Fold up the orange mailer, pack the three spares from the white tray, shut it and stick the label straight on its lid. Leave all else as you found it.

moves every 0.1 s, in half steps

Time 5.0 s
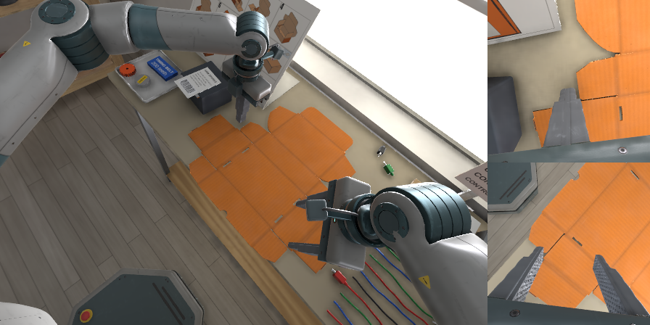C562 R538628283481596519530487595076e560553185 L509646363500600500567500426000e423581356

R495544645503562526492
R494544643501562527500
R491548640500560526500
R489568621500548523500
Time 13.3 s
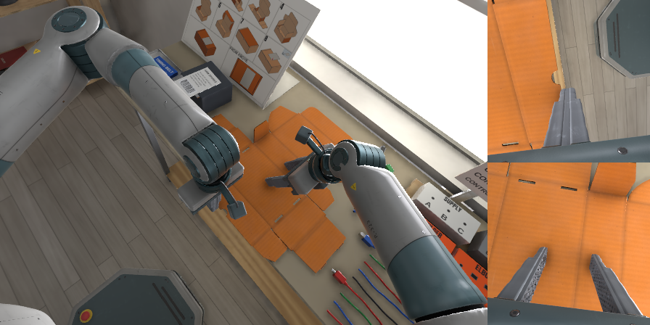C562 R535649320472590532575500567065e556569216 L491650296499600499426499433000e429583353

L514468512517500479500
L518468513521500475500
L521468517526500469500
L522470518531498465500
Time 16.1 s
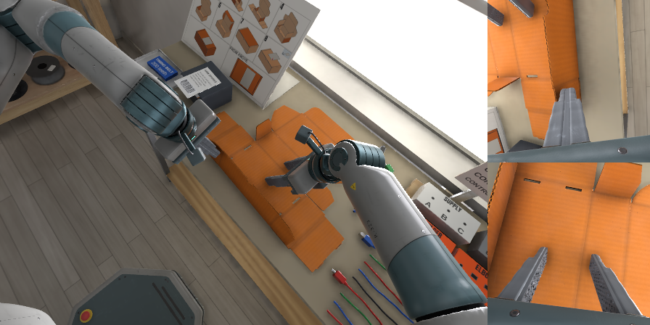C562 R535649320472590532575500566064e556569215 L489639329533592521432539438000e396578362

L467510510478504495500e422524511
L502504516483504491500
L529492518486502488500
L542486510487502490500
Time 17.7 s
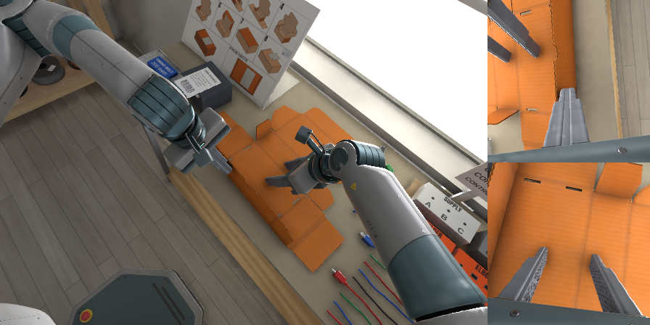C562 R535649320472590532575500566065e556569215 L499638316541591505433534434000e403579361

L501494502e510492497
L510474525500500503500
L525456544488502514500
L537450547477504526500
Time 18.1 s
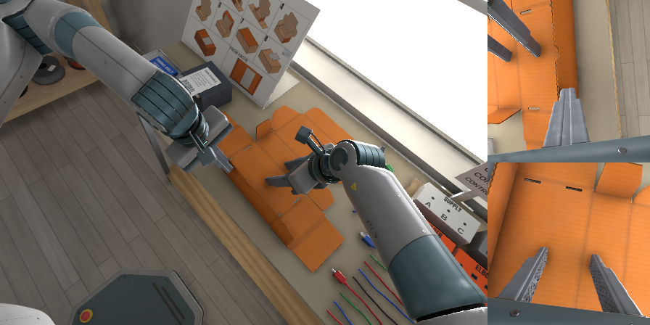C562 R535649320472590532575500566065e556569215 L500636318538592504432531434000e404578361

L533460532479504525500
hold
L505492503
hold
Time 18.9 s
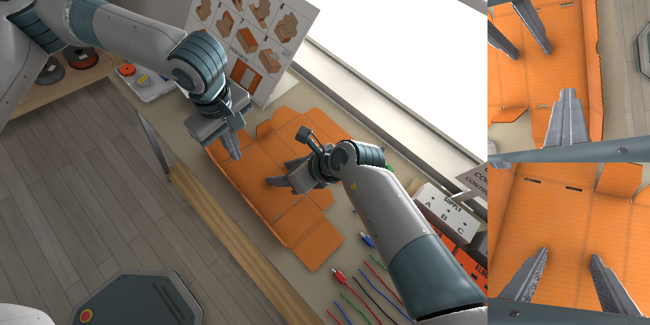C562 R535649320472590532575500566065e556569215 L505631322528596495428517433000e409575359

R497474490498498497478 L504502499497500500526
R495450458497502490500 L523510500489504499500
R495426423499506480475 L544518501479506499536
R493418391499508473500e489382412 L561526500472508500500
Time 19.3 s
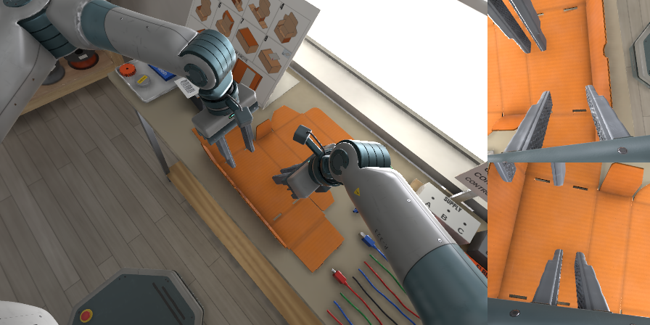C562 R534642313479592532576495565019e556561211 L509633323528595487426512433051e410578359

R492420381498508471481e479378407 L567530501469510499517
R488428379498510471500 L566538499470510498500
R483436378496510470500 L559548497475508497500
R467456375496508470500 L547558488483504498500
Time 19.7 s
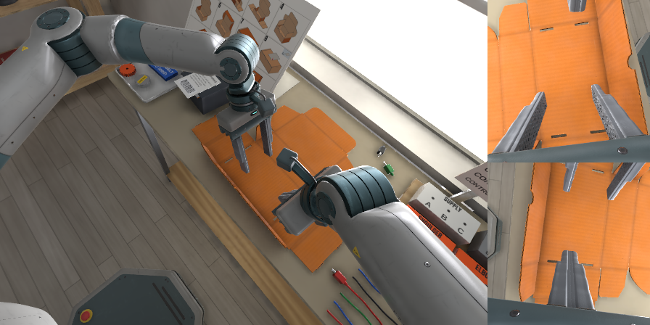C562 R532630293497595532578482561000e551540194 L520640323526591469423501436069e418587358

R452476375495506471500e458418434 L532564482e531542491
R440490374496504470500e462436446 L518562484e521534494
R441504381496504470500e467450462 L510554490e510528497
R459536410496504475500e497492492 L503536495
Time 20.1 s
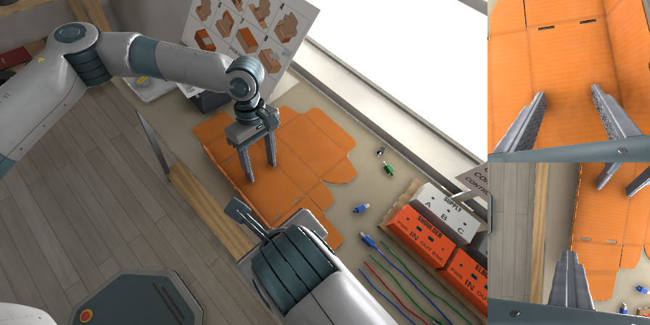C562 R523628273515594531575469559000e544527183 L524649321527591467423500437069e422593357

R483572447498504484500e518528526
R509590485497502492500e539560543
R523584507e550578540 L500518500500500500503
R520554512e541566526 L499518498500500500503
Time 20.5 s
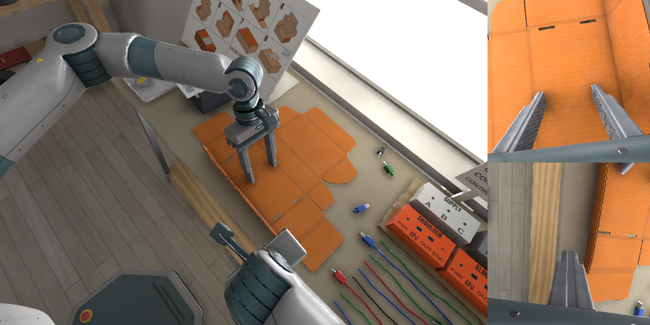C562 R524642270520594529574466558000e548533187 L524649321528590467423500436071e422594357

L499518498
R504508502502500499500
hold
hold
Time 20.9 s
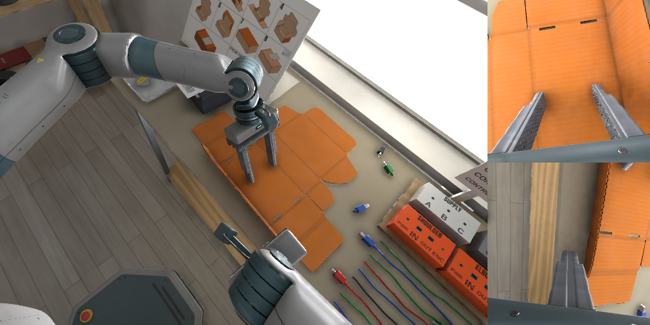C562 R525644270520593530574466558000e552538189 L524649321528590467423500436071e422594357

R500498500
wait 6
R522486511
R543476525
R551474529502500503500
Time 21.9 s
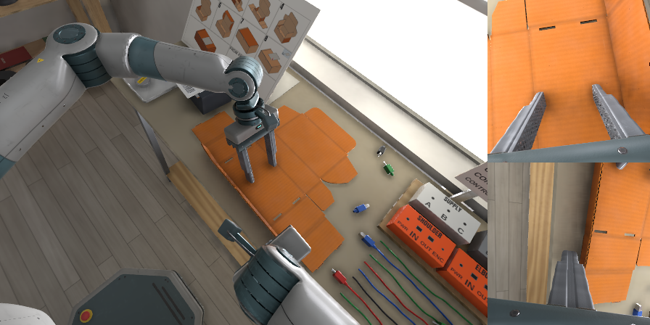C562 R528642272520593530574466558000e552538188 L524649321528590467423500436071e422594357

R545484528507498505500
R537490524511498507500
R532494528512498508500e520526474
R527492534513498510500e516524482
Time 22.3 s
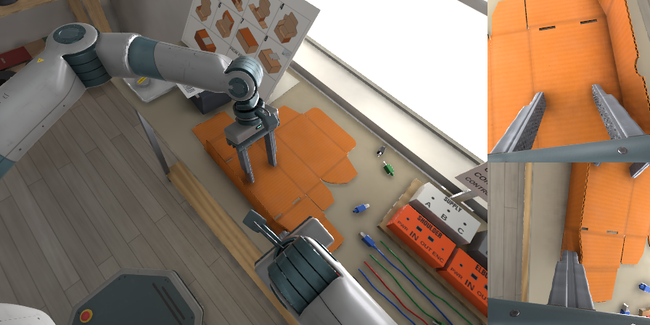C562 R535640276516593534574466558000e555542183 L524649321528590467423500436071e422594357

R520490541513498510500
R507486548512498508500
R491486550509498505500
R477486549
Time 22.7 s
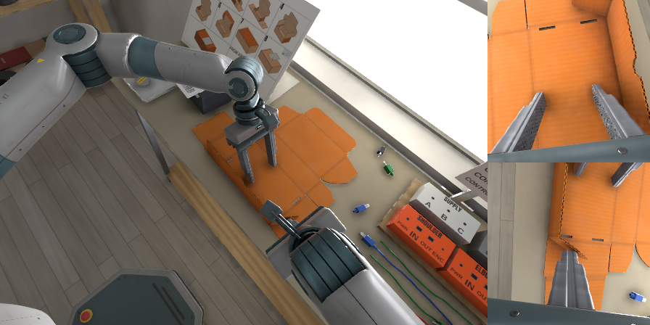C562 R537638284511591540576467556000e557545183 L524649321527590467423500436071e422594357

R468488543
R465490536
R460496530e484488544
R457498524e482488542
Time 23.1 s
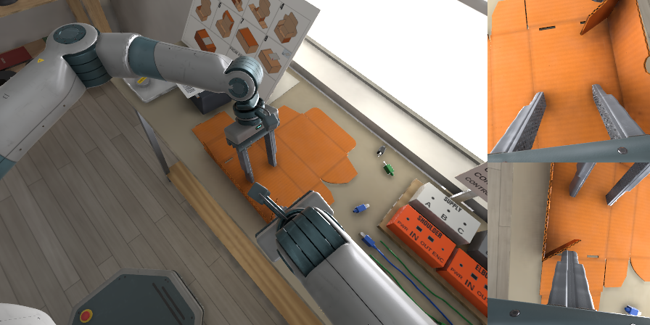C562 R531637290510591541575466556000e554543190 L524649321527590467423500436071e422594357

R457504519e482490542
R459508510499500498500
R463510504
R466510499496502498500
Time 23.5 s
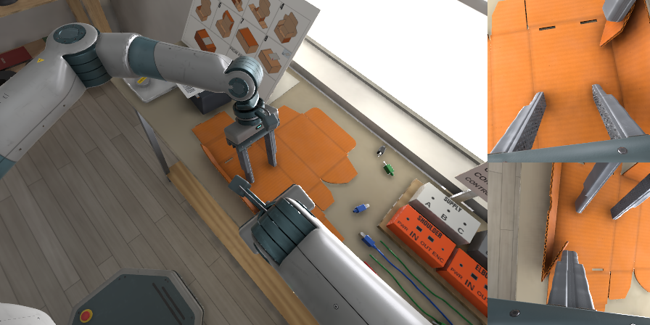C562 R524638293511591540575466556000e551541196 L524649321528590467423500436071e422594357

R475506497496502498500
R499492498
R527472504496500501500
R548456518487498513500e524532486
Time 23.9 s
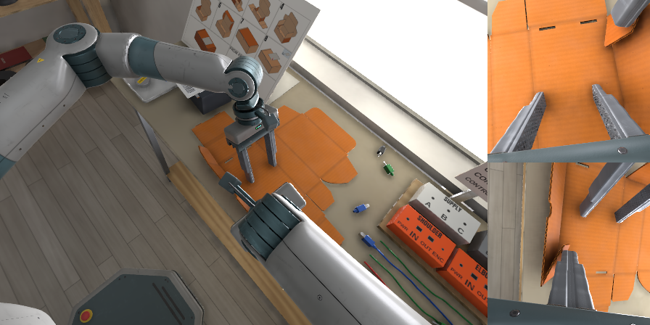C562 R523637293512592538575466556000e550540198 L524649321528590467423500436071e422594357

R554450529477496526500e532554502
R537464524480496526500
R518480513
R502494503
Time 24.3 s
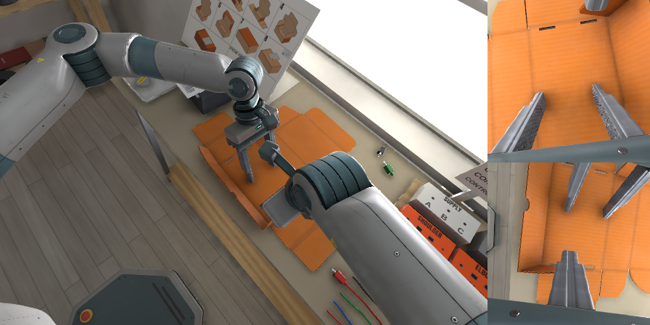C562 R530631297500596528578482561000e554547198 L524649321528590467423500436071e421594357

hold
hold
hold
hold
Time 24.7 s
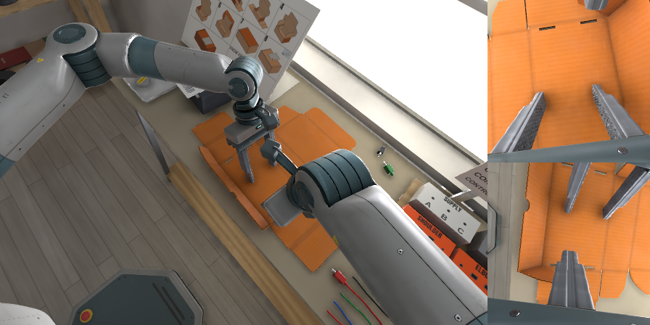C562 R530630297500596528578483561000e554547198 L524649321528590467423500436071e422594357

hold
L499494498
R501502504500500503534 L494468499503500500471
R501514527502498516500 L466442512513500500500
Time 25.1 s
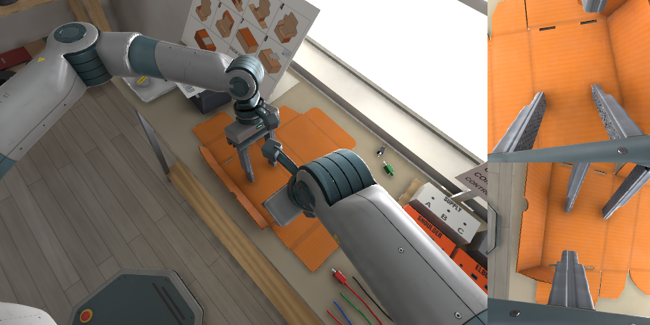C562 R530631298499596528578483561012e554547198 L523648321527591467423500436054e422593357

R503526552507496528540 L433418525522498498460
R502540570509494537537 L406412536529496498473e422426518
R501548576509494537530 L397416538532494498470
R494562566507496528500 L390430529533494497500
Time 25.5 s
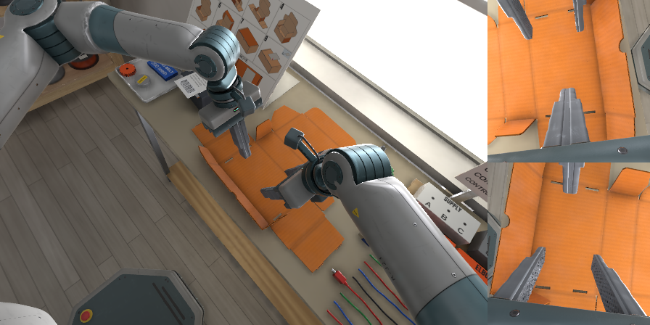C562 R530638309479593531578497563070e558560204 L509634327529594483425512435000e410582360

R489572550505498519500 L382446512533496497500
R486574531 L374464490532496498500
R490566516 L371482472530496499500
R494544505 L372498461529496498500
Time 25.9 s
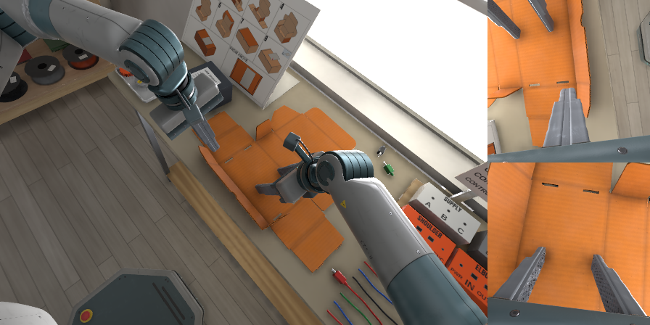C562 R529649315473591532577500563070e560572210 L488628326532595502427526437000e393575362

L380516462526496497500e432486501
R499516498 L419550478520496499500
L460586498511498501500
L500600513
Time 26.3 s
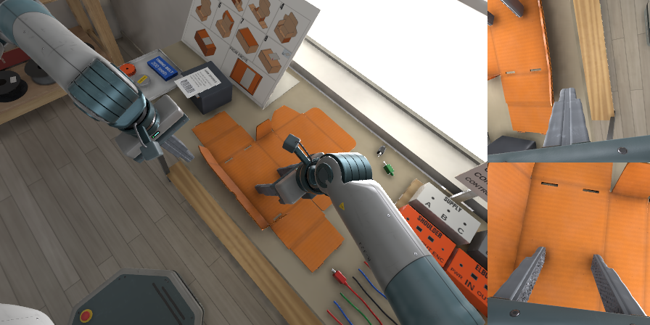C562 R529649315473590533577500563070e560573210 L476637323533593513429534439000e385576363

L519588521501500502500
L520556515
hold
hold
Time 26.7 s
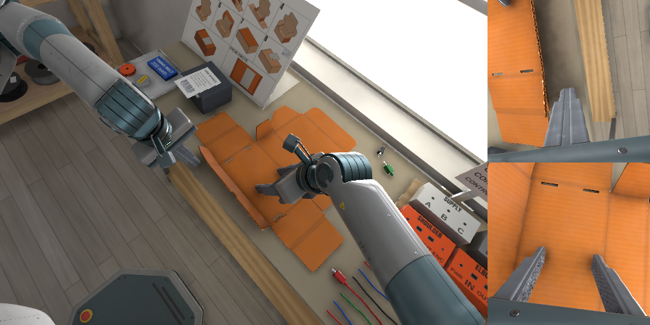C562 R529649315473591533577500563070e560573210 L478646325533593514428534439000e386583364

hold
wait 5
L515480516
L529466533
L534464539498500497500
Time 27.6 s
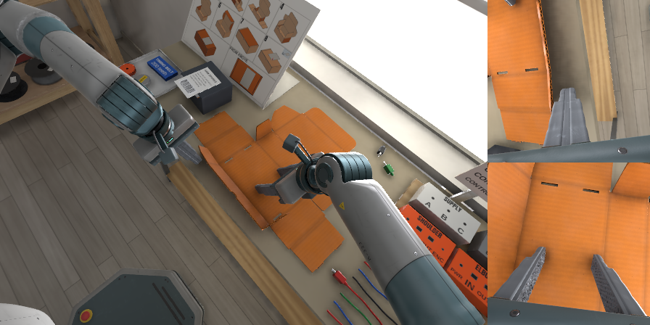C562 R529649315473591533577500563070e560573210 L480644327533593514428534439000e387582364

L531474536493502495500
L529482530491502492500
L534484527488502489500
L538484519488502489500e491508502
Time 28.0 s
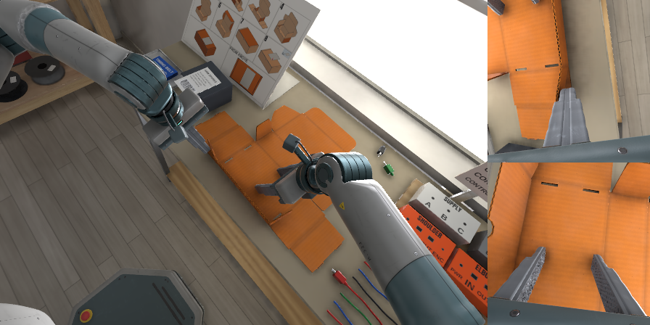C562 R529649315473591533577500563070e560573210 L486640333536593509429533438000e385582364

L545482508488504489500e501504502
L546480494490502490500e522498498
L548480480494502492500
L542482466
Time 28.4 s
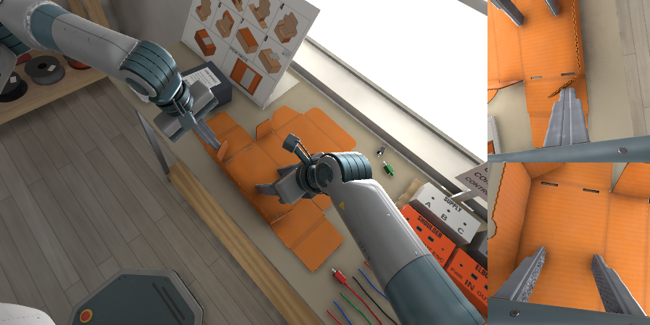C562 R529649315473591533577500563070e560573210 L493638333541591502430533437000e387582364

L536486459
L530490454
L523498451
L515502452
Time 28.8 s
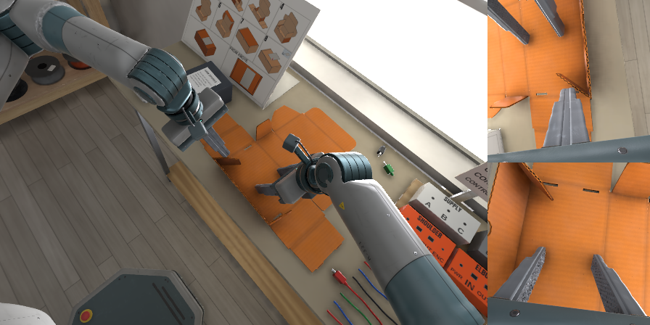C562 R529649315473591533577500563070e560573210 L498636326542591502430534437000e395581363

L510508454
L504514456500500500500
L497516461501500502500
L495516468502500503500
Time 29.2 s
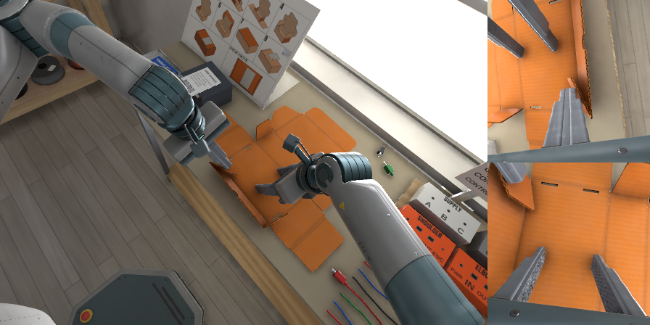C562 R529649315473591533577500563070e560573210 L499638319542591503430534437000e400581362

L494512477504498505500
L500494500
L510474525501500504500e505482496
L526458543488502514500e517474492
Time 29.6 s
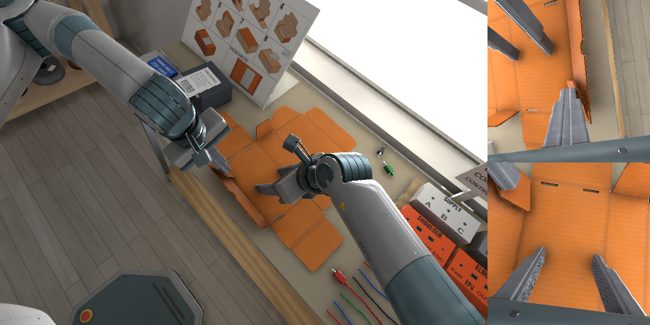C562 R529649315473590533577500563070e560573210 L499638318540592504430534437000e402579362

L538452544478504527500
L534462529479504525500
hold
L505492503
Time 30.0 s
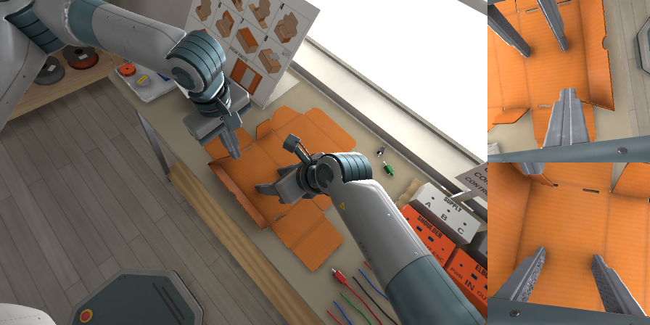C562 R529649315473590533577500563070e560573210 L505631323528596494425517436000e408576360

hold
hold
hold
hold
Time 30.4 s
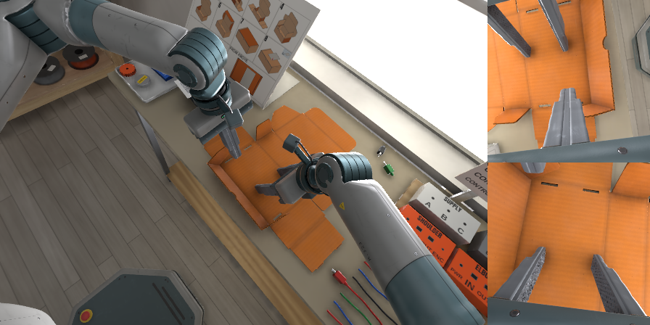C562 R529649315473591533577500563070e560573210 L505631324528596494425517436000e408576360

hold
hold
R499492498e495488504
R501466494497502500469e493472498 L503500500497500500526
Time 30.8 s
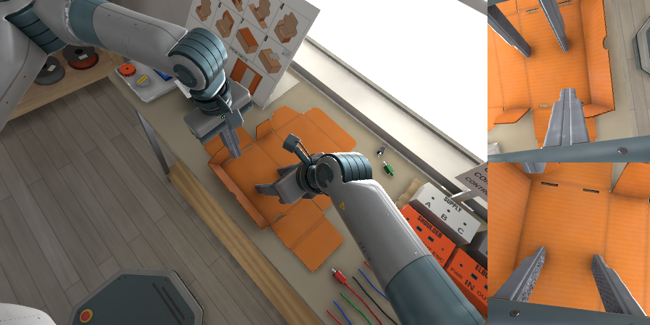C562 R529649315473591533577500563070e560572210 L505631324528596494425518436000e408576360

R517434474489516499500e490446487 L522508498488502502500
R536406449479532499460 L545518495477504500540
R551400426470546498472 L562526494472504500500
R559408417468556498478 L570532495469504499516
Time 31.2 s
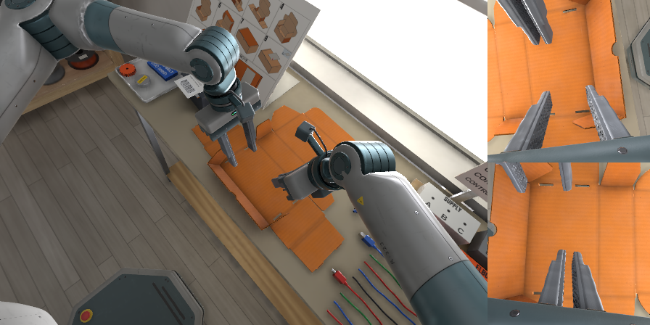C562 R534637309478594528586505551011e558561206 L511634324527595483424510436052e412580359

R561428413467564501500 L567538495472504500500
R560448411469570499500 L559546491476504499500
R557472411470574501500e487448462 L546556484483502498500
R556488412474576500500e489454463 L532564479
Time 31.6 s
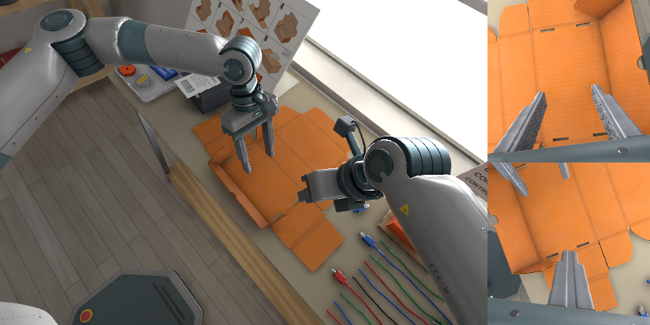C562 R544627294487598517599511513000e556550198 L521641323526591468422500437069e420589358

R555500415476576499500 L518562484
R557508417478576497500 L508554491
R559516420479578496500 L501536494
R563524422482578497500e509504470
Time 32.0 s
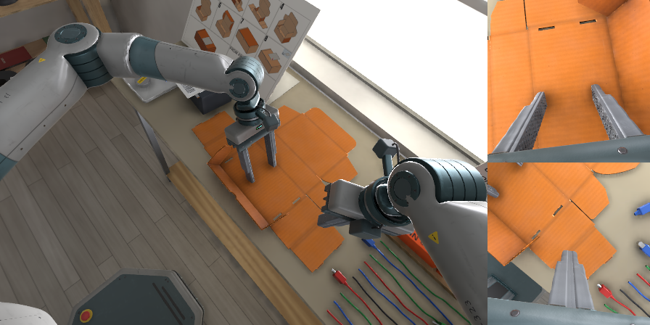C562 R553628280493599509594510467000e554543191 L524649321527590467423500437069e422594357

R568534425483578495500e522528467
R569548432485576494500e528542470
R559572446488562494500e533558481
R540590460491544495500e534566491
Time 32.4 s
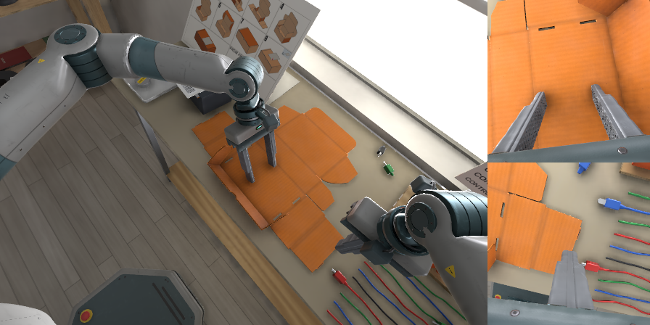C562 R565636269498600502571503430000e558549185 L524649321527590467423500437069e422594357

R521576478495524497500e526556500
hold
hold
hold
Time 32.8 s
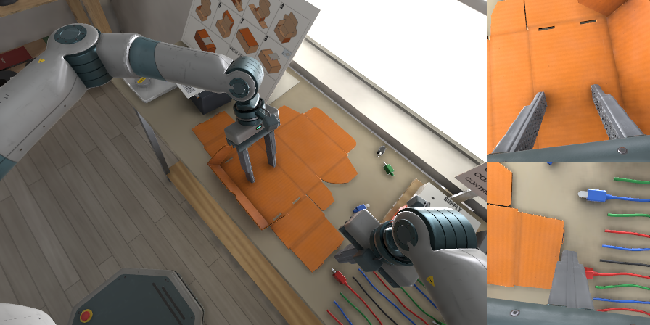C562 R567645266500600500563500422000e562555184 L524649321527590467423500437069e422594357

hold
R499510498
R497522500
R497532500
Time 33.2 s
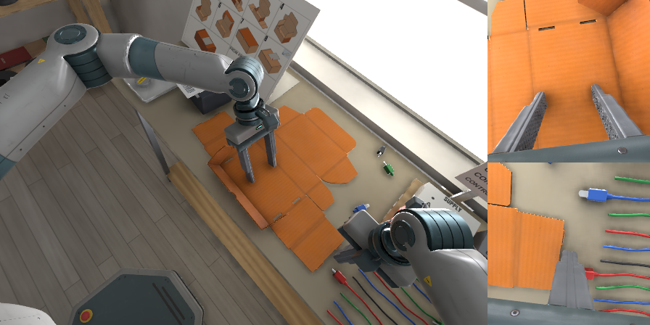C562 R567647266500600500563500423000e562556184 L524649321527590467423500437069e422594357

R498532501
R495522504
R493510508
R490502510
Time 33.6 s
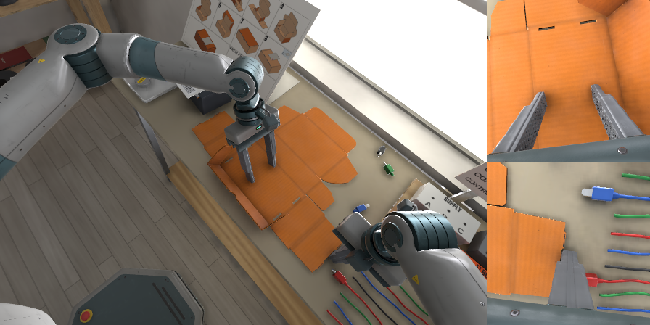C562 R567651267500600500563500423000e562558185 L524649321527590467423500437069e422594357

R490498510
R490492510
R490484510
R489474512507500505500
